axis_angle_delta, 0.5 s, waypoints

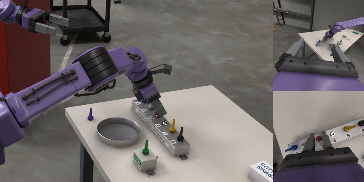R 663 -6 63, 52 -10 -85, -19 -98 0, 27. L 427 358 241, 74 -67 -10, -67 -74 0, 94. Camera -22 -1131 819, 41 78 -47, 90 -43 8

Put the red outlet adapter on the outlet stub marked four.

right position: -0.2 0.0 0.1; rotation: -0.01 -0.01 -1.00 30.0; gripper: 0.0
left position: 0.0 0.0 0.0
